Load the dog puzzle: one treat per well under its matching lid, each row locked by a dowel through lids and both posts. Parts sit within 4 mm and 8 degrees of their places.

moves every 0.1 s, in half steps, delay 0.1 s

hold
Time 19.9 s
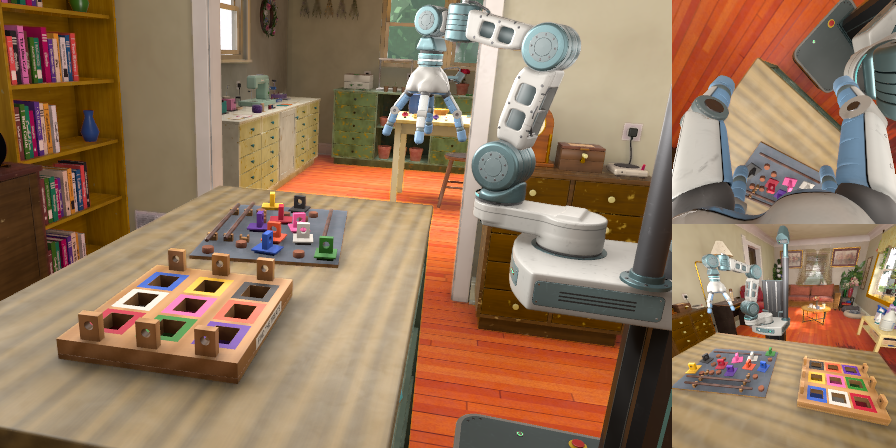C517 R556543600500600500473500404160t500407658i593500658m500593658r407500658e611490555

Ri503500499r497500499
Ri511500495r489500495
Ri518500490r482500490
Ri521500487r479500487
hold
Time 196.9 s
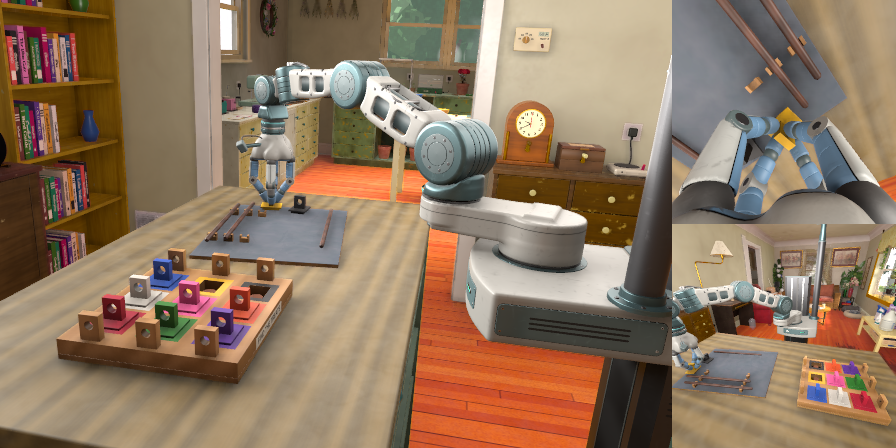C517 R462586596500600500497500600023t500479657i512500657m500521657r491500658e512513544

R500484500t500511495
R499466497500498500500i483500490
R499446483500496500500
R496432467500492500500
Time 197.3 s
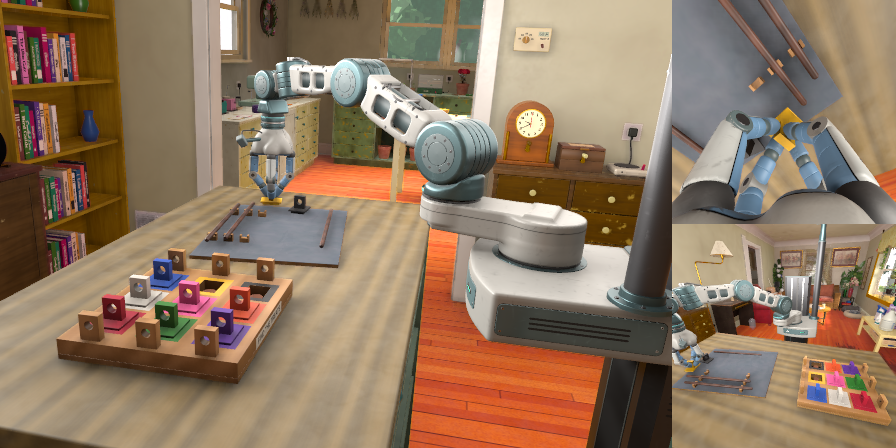C517 R462580595500600500495500600022t500480657i511500657m500520657r492500657e513510543

R497432440500484500500
R495446418498476499500
R494464401498472499500e503442420
R493482395500470500500e504448416
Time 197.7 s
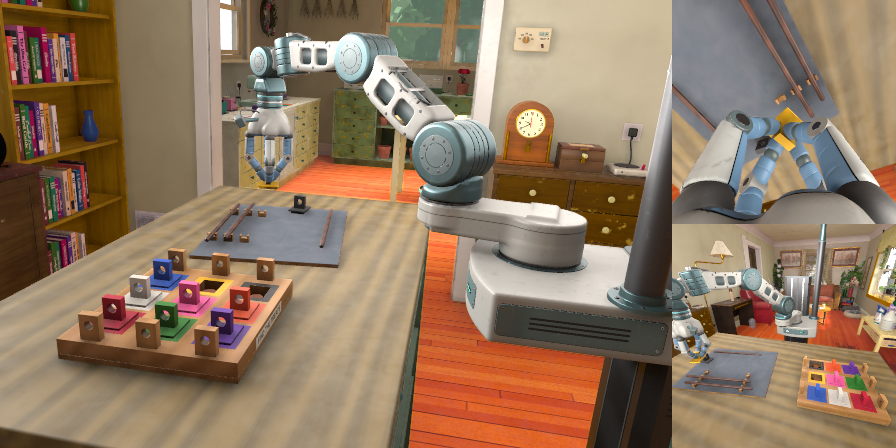C517 R461568579499600500480500598022t500480657i511500657m500520657r492500657e514497530

R492492393500470500500
R494496394499470497500
R494500394499470497500
R492500393500470500500
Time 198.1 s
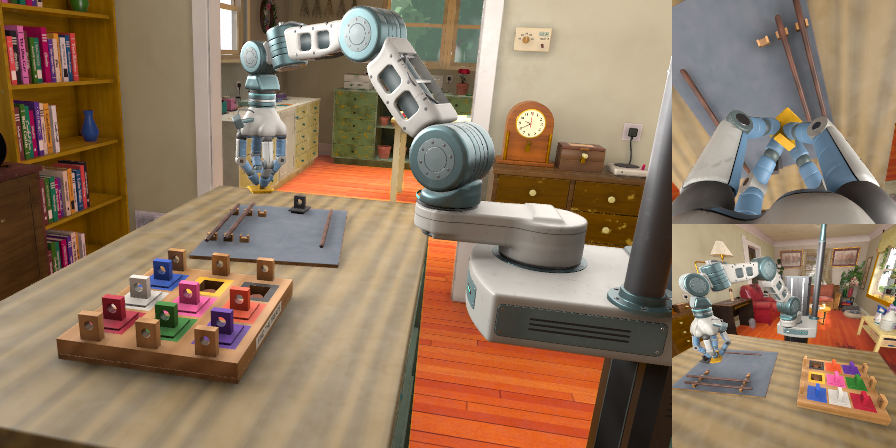C517 R460567556500600500458500591022t500480657i511500657m500520657r492500657e516488513

R492500393500470500500
R492500393498470499500
R492500393498470499500
R492498393498470499500
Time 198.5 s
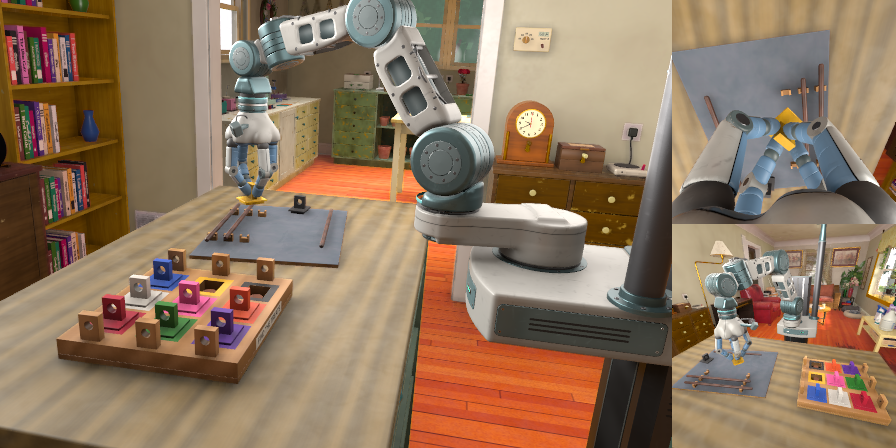C517 R458567533500600500439500579022t500480657i511500657m500520657r492500657e519482499

R492498393500470500500
R492500393500470500500
R492500393500470500500
R494500394498470499500
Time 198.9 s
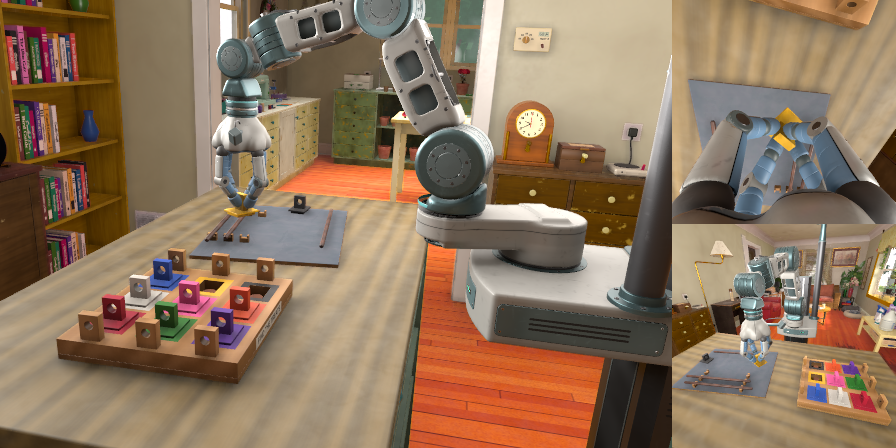C517 R456567510499600500423499564022t500480657i511500657m500520657r492500657e521479487

R494500394498470499500
R492500393500470500500
R492500393500470500500i484499490r517499490
R492500393498470499500
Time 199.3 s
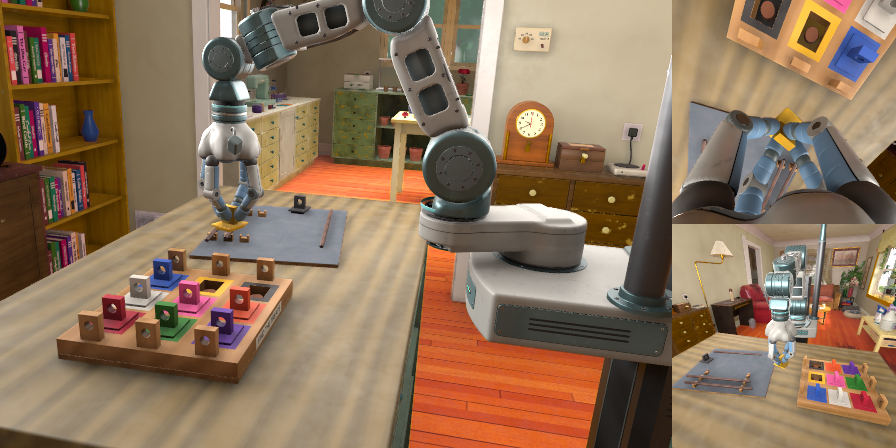C517 R454567487500600500411500545022t500480657i511500657m500520657r492500657e522478477

R493498395498470499500
R493500395500470500500
R493504403500474500500
R494508417500478500500
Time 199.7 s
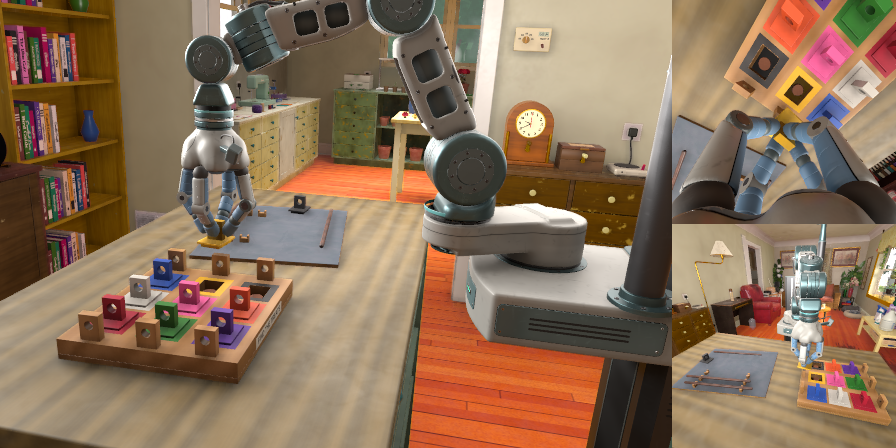C517 R453568465500600500403500525022t500480657i511500657m500520657r492500657e521479467

R497514447500484500500
R499520471
R499514490497496501500
R499506497
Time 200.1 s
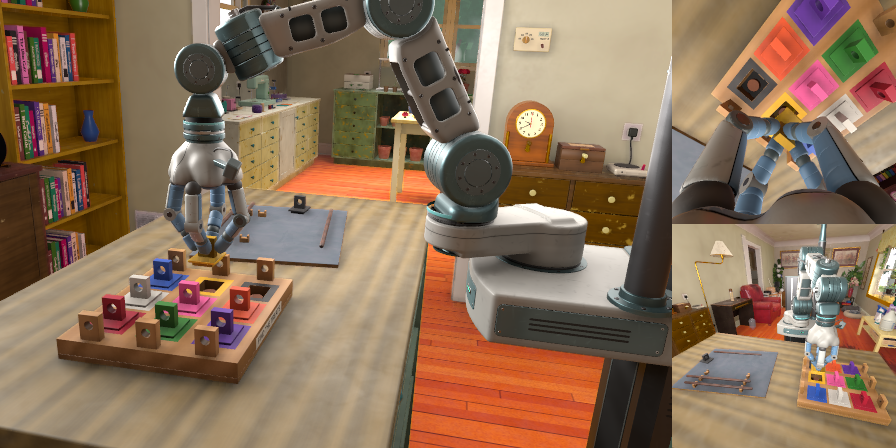C517 R452571457500600500401500517022t500480657i511500657m500520657r492500657e519480464

hold
hold
R501514503
R502530504
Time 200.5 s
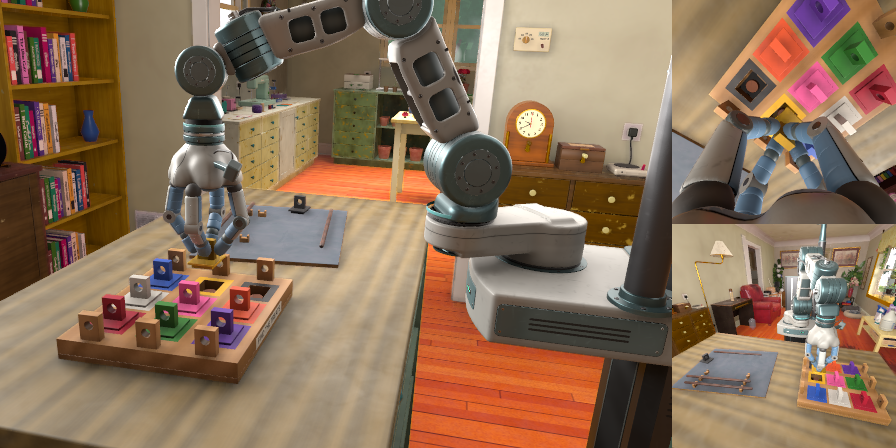C517 R452571457500600499401500517022t500480657i511500657m500520657r492500657e519480464

R501540503
R501540503
R502534501t500511495i484499491r516499490
R502526501
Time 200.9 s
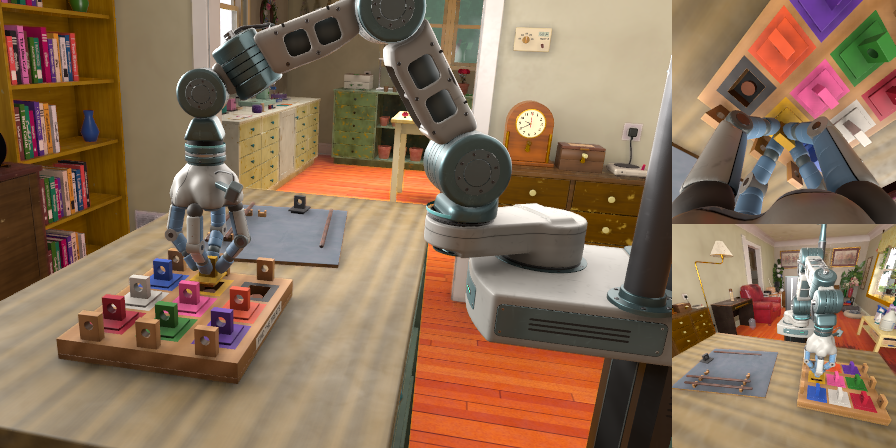C517 R453580458500600499401500517022t500480657i511500657m500520657r492500657e516482464

R500514500i484499491r516499490
R500506500i484499490m501484492r516499490
Ri484499490r516499490
Ri484499490r516499490
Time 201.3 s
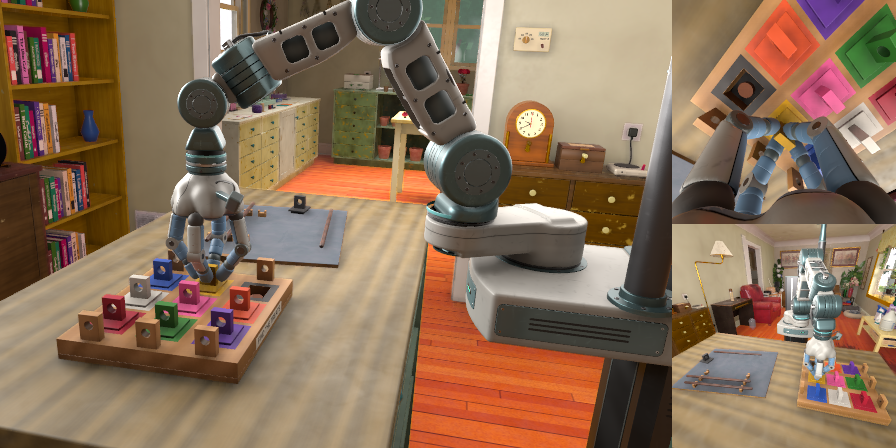C517 R453582457500600500401500517022t500480656i511500657m500520657r492500657e516483464

Rt500508496i488499493m500488495r512499493
R499500497t500503499i496500498m500496498r504500498
Rt500499500i501500500m500501500r499500500
R499500497t500497500i503500500m500503500r497500500
Rt500495500i505500500m500505500r495500500
R498500499t500494500i513500500m500506500r484500499
